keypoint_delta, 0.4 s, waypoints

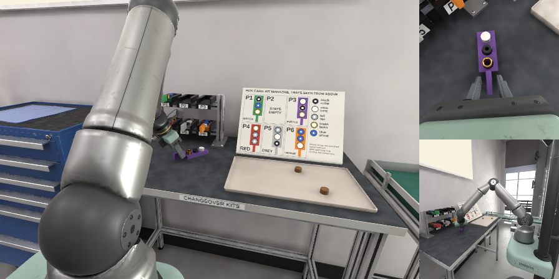R -119 360 811, 39 88 29, 60 0 -80, 34. Base. Camera 385, 0 35 94, 100 -1 0

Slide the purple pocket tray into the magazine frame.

R500502500521501474480501528 B500500500
